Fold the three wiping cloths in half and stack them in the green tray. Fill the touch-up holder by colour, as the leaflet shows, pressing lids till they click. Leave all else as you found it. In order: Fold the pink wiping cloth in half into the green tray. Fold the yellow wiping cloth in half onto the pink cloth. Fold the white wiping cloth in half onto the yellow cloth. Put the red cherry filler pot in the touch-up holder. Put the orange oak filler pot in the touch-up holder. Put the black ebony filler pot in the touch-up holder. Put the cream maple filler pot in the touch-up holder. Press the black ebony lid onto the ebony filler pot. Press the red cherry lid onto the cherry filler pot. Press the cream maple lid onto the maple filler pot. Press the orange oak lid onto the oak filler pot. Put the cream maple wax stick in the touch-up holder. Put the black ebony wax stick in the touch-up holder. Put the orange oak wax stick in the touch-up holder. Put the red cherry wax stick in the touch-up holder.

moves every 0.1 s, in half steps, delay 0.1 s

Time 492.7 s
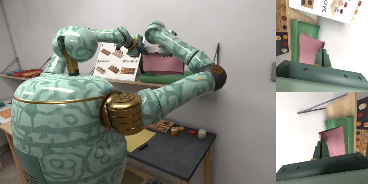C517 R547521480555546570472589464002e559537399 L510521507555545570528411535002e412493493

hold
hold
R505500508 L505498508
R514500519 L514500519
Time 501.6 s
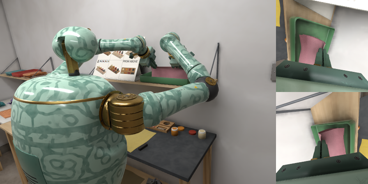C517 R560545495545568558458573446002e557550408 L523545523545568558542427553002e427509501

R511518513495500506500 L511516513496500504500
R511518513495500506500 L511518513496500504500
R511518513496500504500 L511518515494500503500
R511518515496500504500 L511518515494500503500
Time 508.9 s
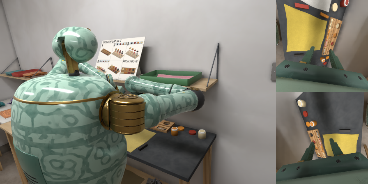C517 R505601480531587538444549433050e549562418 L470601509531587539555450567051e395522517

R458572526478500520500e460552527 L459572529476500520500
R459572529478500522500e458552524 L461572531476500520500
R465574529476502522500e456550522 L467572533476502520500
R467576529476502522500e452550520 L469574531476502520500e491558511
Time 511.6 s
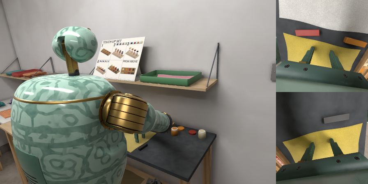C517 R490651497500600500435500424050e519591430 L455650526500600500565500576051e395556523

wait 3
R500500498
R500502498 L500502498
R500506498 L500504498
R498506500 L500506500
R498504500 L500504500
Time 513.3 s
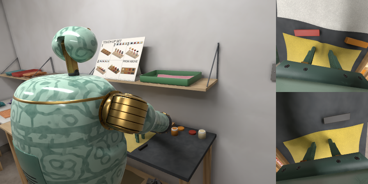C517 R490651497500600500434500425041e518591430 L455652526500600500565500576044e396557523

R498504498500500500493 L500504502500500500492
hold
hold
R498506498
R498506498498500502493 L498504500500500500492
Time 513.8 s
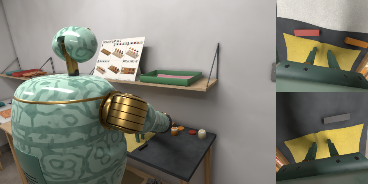C517 R490651497501600501434501425034e518592430 L455652526500600500565500576036e396557523

hold
L498506500
R500504498
R500504498500500500492 L498506500500500500493
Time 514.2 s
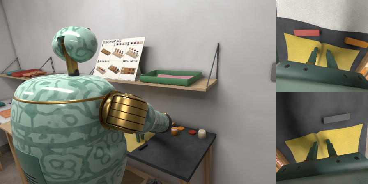C517 R490651497500600500434500425028e518591430 L456652526500600500565500576029e395557523

R500506498 L498504500
hold
hold
R498506498498500502492 L498506500500500502490
L498506500500500502490
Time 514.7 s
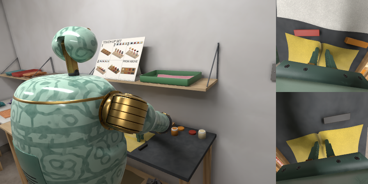C517 R490651497500600501434501425021e518592430 L455652526500600500565500576022e395557523

hold
R498504498
R498504498500500500493 L498504500500500500494
R500506498500500500493 L498504500500500500494
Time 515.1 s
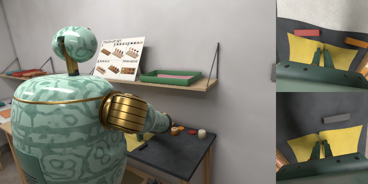C517 R490651497500600500434500425004e518591430 L455652526500600500565500576006e396557523

R500506498
L500506502
hold
hold
L500504502
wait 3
L500506502
hold
L500504502
hold
hold
L500506502
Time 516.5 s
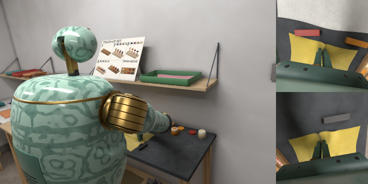C517 R490651497500600501434501424004e518592430 L455652526500600500565500576006e396557523

hold
L500504502
hold
hold
L500506502
hold
L500504502
hold
hold
L500506502
hold
hold
R500508498 L500504502
hold
R500506498
L500506502
hold
hold
L500504502
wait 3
L500506502
hold
hold
L500504502
hold
hold
L500506502
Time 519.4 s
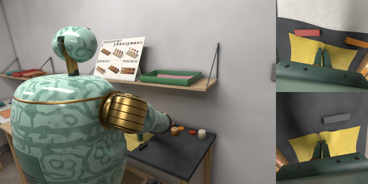C517 R490651497500600501434501424004e518592430 L455652526500600500565500576006e396557523

hold
hold
L500504502
hold
hold
L500506502
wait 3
R500504498 L500502502
R500500498 L500500502
R500498498498500500495 L500498502
R500496498 L500494500
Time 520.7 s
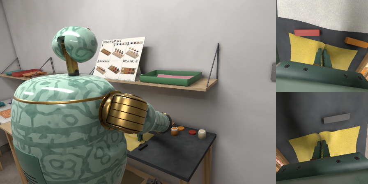C517 R490651497500600500434500424004e518592430 L455652526500600500565500576005e396557523

R500492500 L500490500500500500495
R500488500 L500488500
R500482500 L498484500
R500478500 L498480498
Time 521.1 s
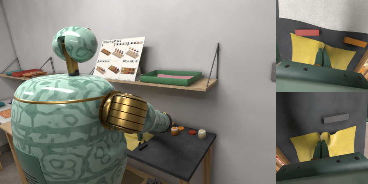C517 R490650497500600500434500424002e519591430 L456650526500600500565500576002e395556523

R500476500 L498476498
R500478498 L500478498
R500486498 L500486500
hold
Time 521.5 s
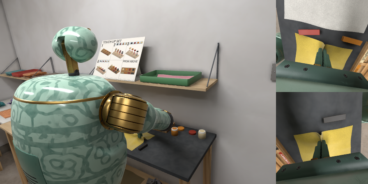C517 R490645497500600500434500425002e520589431 L455646526500600500565500576002e394553523

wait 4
L500500498
hold
hold
R498484498502500500500 L498486498502500498500
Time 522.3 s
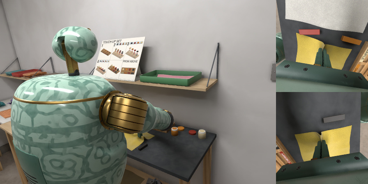C517 R490645497500600500434500424002e520589431 L455645526500600500565500576002e394553523

R496468496504500498500 L498468496504500496500
R497448494504500496500 L498448496505500494500
R497436492505500494500 L499436494507500495500
R495432492507500493500 L499430494509498493500
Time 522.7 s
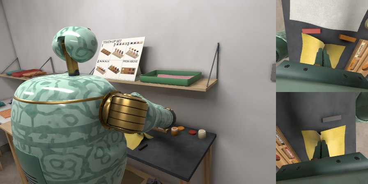C517 R490637496502600503435503424002e523587431 L455637525503600503565496576002e390550523

R497432492511498489500 L501430492511498491500
R503434488515498485500 L503434486515500485500
R511436485520500482500 L512440481522500482500
R520440480522500480500 L518442476524498480500e484470495
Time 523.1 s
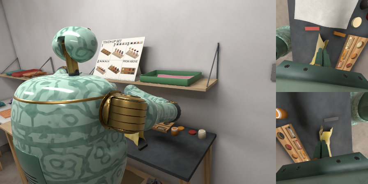C517 R490623494511599513436517425002e528579431 L456623523512598513564482575002e383542522

R526444476524498480500 L524444474524498480500e497468492
R532444479524498480500 L528444476522500480500e503472494
R534442481522500480500 L532444479524500482500e512478497
R536440483522500480500 L536442479524498482500e518480500
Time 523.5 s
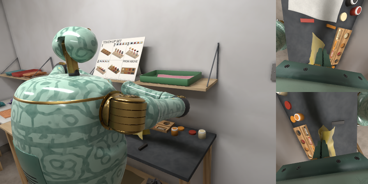C517 R496611489524592530441538429002e537573427 L461611518525592530559461571002e382536521

R540440483524498480500 L540440479524498480500e528472496
R544440482524498480500 L542442478524500480500e535468495
R546442480522500480500 L542442478524500482500e539472495
R546442480522500480500 L542442478522498482500e547472492
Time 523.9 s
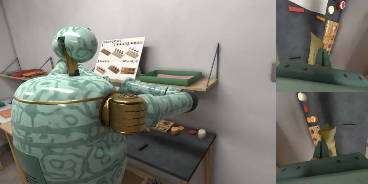C517 R504599486536582545448558437002e544565423 L469599514537581545552441563002e387531520

R544440480522500480500 L544440478522498480500e551468488
R544438480520500482500 L542440478522500482500
R542438480518500483500 L540438479520500484500
R540440481515500487500 L536440479515498489500
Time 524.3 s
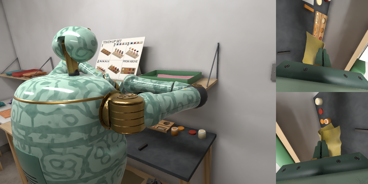C517 R514586481546568557457573447002e551558416 L478586509546567558542426553002e397524518

R538440483511500491500 L536440479513498491500
R538438481509500491500e521480466 L536438481511500493500
R538436481511500491500e521484464 L536438481511500493500
R536438483511500491500 L534438483511500491500
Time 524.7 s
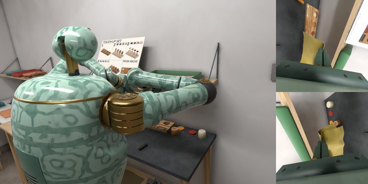C517 R521575478549561562462579452002e556553409 L485575506550560563537420547002e405515513

R535436485511500491500 L536434483511500491500
R533434487509500493500 L533432485509500491500
R531434487509498493500 L529434485509498493500
R529432487509500493500 L527434488508500495500
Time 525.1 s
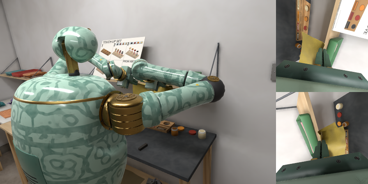C517 R529560475553553567468585458002e560548401 L493560502553551567531414541002e410508507

R527434488 L525432488506500497500
R525432492504500496500 L523432490502500496500
R523432492e503480484 L523432492502500496500
R525430494504500498500 L525430494504500496500
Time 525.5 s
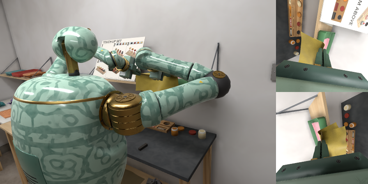C517 R535546473554548569470588462002e561543396 L499546500554548569529412538002e412502502

R524430498504500498500 L524432498
R526434504 L526432504502500496500
R529436511502500496500 L527436512
R532446523 L532444523
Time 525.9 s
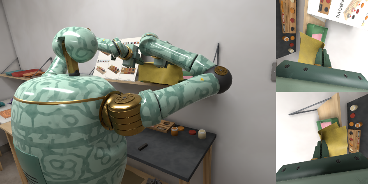C517 R540531473554547570471588463002e561538394 L504531500555546570528411536002e412498498

R535454531 L535452531
R530466529 L527466531
R520480522 L518478522
R507490511e497508512 L507488511
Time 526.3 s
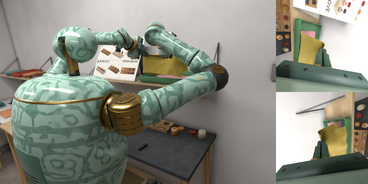C517 R547523479555546570472589463002e560537397 L511523506555546570528411536002e415499498

Re497504508
L498500498502500500500
hold
hold
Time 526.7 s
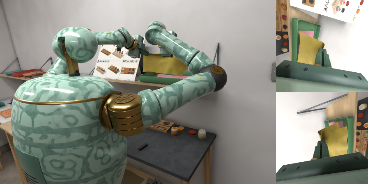C517 R547522480555546570472589464002e559538398 L511522507555545570528411536002e415500498

L500498500
hold
hold
hold
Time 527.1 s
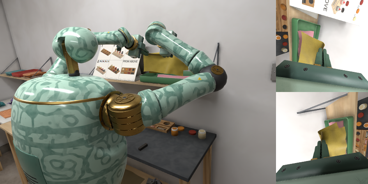C517 R547522480555546570472589464002e560538398 L511522507555545571528411535002e416500498

hold
hold
hold
hold
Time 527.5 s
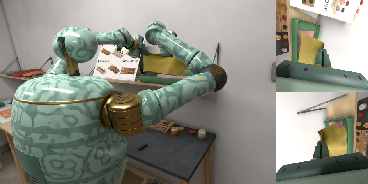C517 R547522480555546570472589464002e560538398 L511522507555545571528411535002e416500498

hold
hold
hold
hold
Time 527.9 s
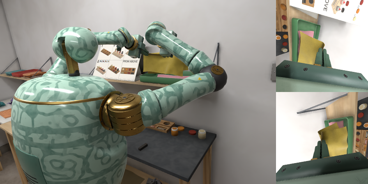C517 R547522480555546570472589464002e560538398 L511522507555545571528411535002e416500498

hold
hold
hold
hold
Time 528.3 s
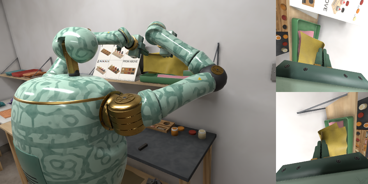C517 R547522480555546570472589464002e560538398 L511522507555545571528411535002e416500498

hold
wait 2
R505498507 L505500507
R513496515 L513500517
R522496528500500502500 L521500530
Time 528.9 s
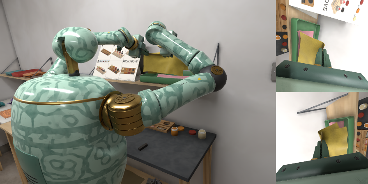C517 R548522481555546570472589464002e559538399 L512522508555545571528411535002e416500498

R527496537 L527502539
R531498539 L530502543
R531500539 L530502543
R531500539 L531504541
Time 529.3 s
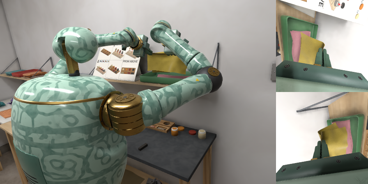C517 R554521489554547570471588463002e558540403 L518522516555545570528411536002e420504500

R529504537 L531508539
R531510537 L529512539
R531514537 L529518539
R529518537 L529522537
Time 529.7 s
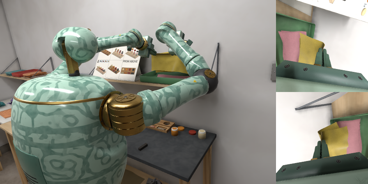C517 R561523497554546570471589463002e556542407 L525525525555545570528411536002e424509502

R529520535 L529524537
R529520535 L527524537
R529520535 L527522537e522520500
R529520535 L527522537e522518498
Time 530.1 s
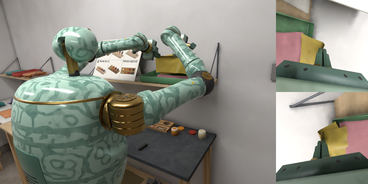C517 R567527505554546570471589464002e555545411 L531530533555545570528411536002e429515503

R527520535 L527520535
R522514526 L522516528
R515510517 L512510519
R507502507 L505504507
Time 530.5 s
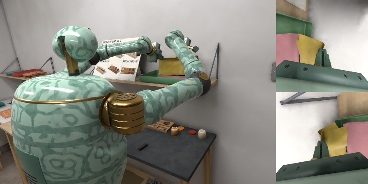C517 R572530512554546570471589464002e553546414 L536534540555545570528411536002e434519502

R500500500
R497502494 L494502495500500502500
R493508491498500502500 L493508493498500502500
R491514487494500503500 L489514489496500504500
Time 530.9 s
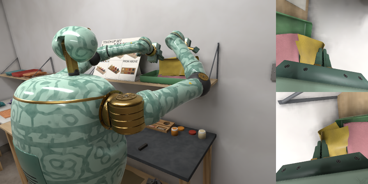C517 R572531512554546570472589464002e552547414 L537535540555546570528411536002e435520502

R487518485493502505500 L487518485493500505500
R486518481493502505500 L485518483493500505500
R486518481493500505500 L484518480493500505500
R484516480492500505500 L484516480492500505500
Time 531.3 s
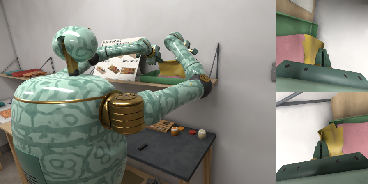C517 R570535509553551568468586460002e553548413 L534539537553550568531414539002e433520503

R484516480492500505500 L484516480492498505500
R484516480493500505500 L484516480493498505500
R486518481493500505500 L484518480493500507500
R486518481491500507500 L485518483491500507500
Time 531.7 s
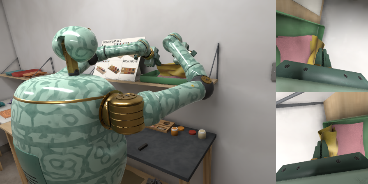C517 R566539505551556565465583456002e554549411 L531543533551556566534417544002e432519504

R486520481491500507500 L485516483491500507500
R485520483491500507500 L485518483491500507500
R485520483492500505500e500508502 L485518483491500507500
R485520483492500505500 L485518483492500505500
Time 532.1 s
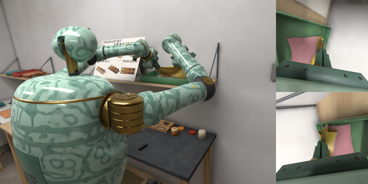C517 R564544501548563562461578451002e555550410 L528547529548562562538422549002e430519505

R485522483491500507500 L485518483492500505500
R487522483491500507500 L487518483493500507500
R487522483492500505500 L487520483493500507500
R487522485493500505500 L487520483492500505500
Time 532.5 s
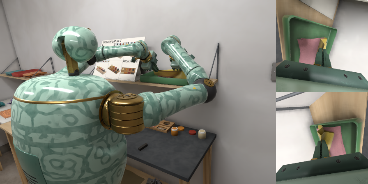C517 R561548498545568558458573446002e556552409 L525551526545568558542426553002e429519506

R487522487493500505500 L487520487492498505500
R487524487491500507500 L487520487493500505500
R487524485491500507500 L487520485493500505500
R487522485 L487520485493500505500
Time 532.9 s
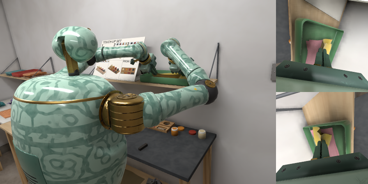C517 R558554495542573554455568443002e557553407 L523555523543572555544431557002e429520506

R489520485498500504500 L489518485496500504500
R491516489498500502500 L493514489498500504500
R495510493498500502500 L495510493e496494498
R496506496 L496504496
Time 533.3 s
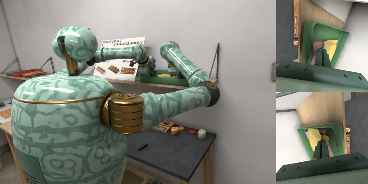C517 R556558492541575552454566441002e558554405 L521559520541575552546434559002e428520507

hold
L498498498498500500500
hold
R500496500 L500498500500500500500
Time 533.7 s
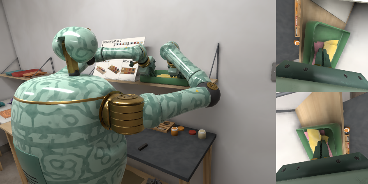C517 R556558492540575552453566441002e558554405 L521559520541575552546434559002e428519506

R502484502502500498500 L502486500504500498500
R502470502505500494500 L502470502507500495500
R502452502509500491500 L502452502511500491500
R502438502513500489500 L502438502513500489500
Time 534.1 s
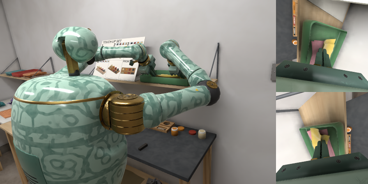C517 R557554492542573554455568442002e558553406 L521555520542572554545431557002e428518506

R500432502515500489500 L500432502515500489500
R500432498515500489500 L498432500513500489500
R496434496513500489500 L494434495513500491500
R493434491513500491500 L493434491513500491500
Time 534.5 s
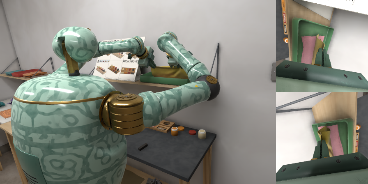C517 R557540493547564561461577450002e557548406 L521541521548563561539423550002e426513504

R489436485513500491500 L489436485513500489500
R486438481513500489500 L484438480513500489500
R478444474511500489500 L478446474511500491500
R473452465511502493500 L473454465511500493500
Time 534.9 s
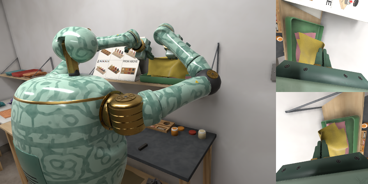C517 R555527490551554566467584457002e557543405 L519528517552554566533416542002e422508502

R467460459509500493500 L467462459509498493500
R466468457507500493500e506482480 L466470455508498495500
R464484455504500496500 L464484453504500496500
R462498452 L464500453502500498500
